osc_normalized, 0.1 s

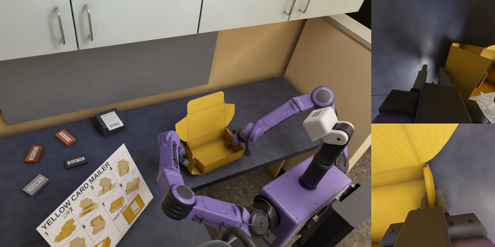R 499 -82 25, 52 -4 -85, -8 -100 0, 13. L 508 247 50, 1 -32 -95, -8 -95 31, 30. Base. Camera -154 815 1188, 53 -47 -71, -57 -81 11

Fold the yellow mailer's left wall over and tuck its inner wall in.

[0.000, 0.000, 0.000, 0.000, 0.000, 0.000, 0.92, 0.002, -0.032, 0.035, -0.126, -0.020, -0.001, -0.28, 0.000, 0.000, -0.001]
